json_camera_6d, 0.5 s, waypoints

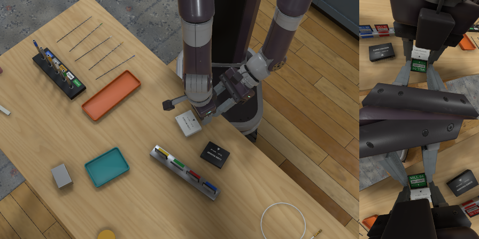R 64 -20 1241, 9 35 93, 48 80 -34, 50. L 95 -40 1242, -70 59 40, -48 -81 35, 42. Camera 1170, 0 -41 -91
{"right": {"position": [0.064, -0.020, 1.241], "rotation": [0.871, -0.482, 0.098, 0.484, 0.804, -0.344], "gripper": 0.050}, "left": {"position": [0.095, -0.040, 1.242], "rotation": [-0.528, -0.058, -0.847, -0.476, -0.806, 0.352], "gripper": 0.042}}

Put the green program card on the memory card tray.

{"right": {"position": [0.065, -0.020, 1.242], "rotation": [0.871, -0.481, 0.098, 0.483, 0.805, -0.345], "gripper": 0.030}, "left": {"position": [0.095, -0.040, 1.242], "rotation": [-0.528, -0.059, -0.847, -0.476, -0.806, 0.353], "gripper": 0.030}}
